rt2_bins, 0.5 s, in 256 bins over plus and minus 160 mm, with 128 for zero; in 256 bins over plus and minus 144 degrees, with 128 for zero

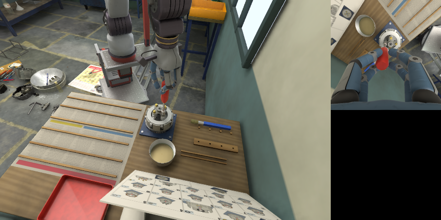R 863 12 265, 0 0 -100, -98 -20 -1, 12, tips 19 -15 146, 18 13 146, -18 13 146, -18 -13 146. Camera 1223 -175 626, -56 31 -77, 43 90 5

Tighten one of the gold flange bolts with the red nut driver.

0 128 128 128 128 128 131 223 128 129 127 128 124 127 128 124 127 128 130 128
